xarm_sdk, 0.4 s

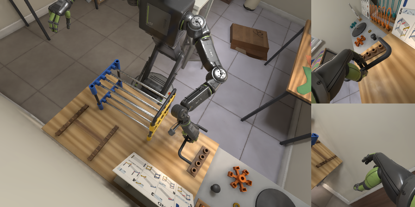R 493 -362 399, 43 0 -90, 89 17 42, 82, tips 15 -1 125, 24 95 126, 6 95 126, -10 40 66, -22 39 59. L 524 520 153, 0 5 -100, 1 -100 -5, 10, tips 15 -35 123, 23 -60 125, 6 -60 124, -10 -43 56, -22 -42 51. Base. Camera 880 420 1037, -43 -17 -89, -55 83 11
right.set_servo_cartesian([492.8, -361.6, 399.0, 154.9, 4.3, 99.0])
right.set_gripper_position(725)
right.move_thumb(15.1, -1.4, 124.6)
right.move_index(23.6, 95.5, 125.6)
right.move_middle(6.4, 95.5, 125.5)
right.move_ring(-9.7, 40.2, 65.6)
right.move_little(-21.5, 39.1, 59.3)
left.set_servo_cartesian([523.7, 520.1, 153.1, -177.2, -0.1, 0.5])
left.set_gripper_position(91)
left.move_thumb(14.9, -34.9, 123.5)
left.move_index(23.3, -60.2, 124.8)
left.move_middle(5.5, -60.1, 124.2)
left.move_ring(-10.1, -43.0, 55.9)
left.move_little(-22.0, -41.9, 50.6)
base.move(0.0, 0.0, 0.0)

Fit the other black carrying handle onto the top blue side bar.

right.set_servo_cartesian([492.7, -361.6, 399.0, 154.9, 4.4, 99.0])
right.set_gripper_position(730)
right.move_thumb(14.5, -1.9, 124.7)
right.move_index(23.6, 95.9, 125.4)
right.move_middle(6.6, 95.1, 125.6)
right.move_ring(-9.4, 40.0, 64.9)
right.move_little(-21.3, 39.0, 58.8)
left.set_servo_cartesian([523.8, 520.5, 251.7, -177.3, 0.0, 0.5])
left.set_gripper_position(0)
left.move_thumb(17.2, -57.3, 114.6)
left.move_index(21.5, -48.6, 120.7)
left.move_middle(5.2, -49.7, 119.4)
left.move_ring(-10.2, -43.3, 55.8)
left.move_little(-21.5, -41.5, 50.9)
